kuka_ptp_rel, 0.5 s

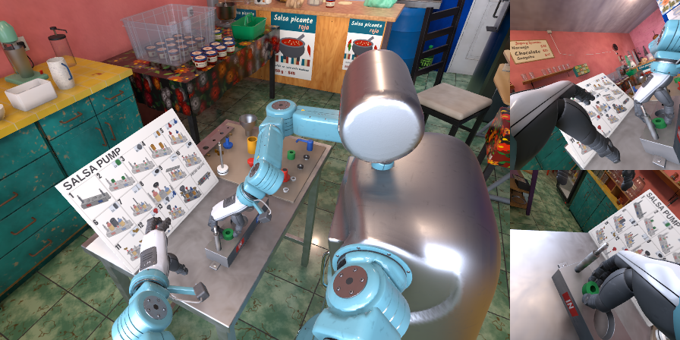R joints 97 14 -92 120 47 -88 87, 439 37 59, 1 0 -100, 95 32 1, 23, tips 16 28 124, 22 65 125, 4 66 125. L joints 62 78 -51 120 126 -28 -25, 487 193 176, 15 -62 -77, -64 53 -56, 96, tips 15 12 123, 21 -106 124, 4 -106 125. Torso joints 225. Base. Camera 153 509 730, 30 -71 -63, -93 -36 -3

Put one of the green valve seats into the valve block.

R: GRIP(27.6)
R: SET_thumb({thumb_x -1.0, thumb_y -19.3, thumb_z 4.5})
R: SET_index({index_x 0.8, index_y 14.6, index_z 3.4})
R: SET_middle({middle_x -0.4, middle_y 8.5, middle_z 2.1})
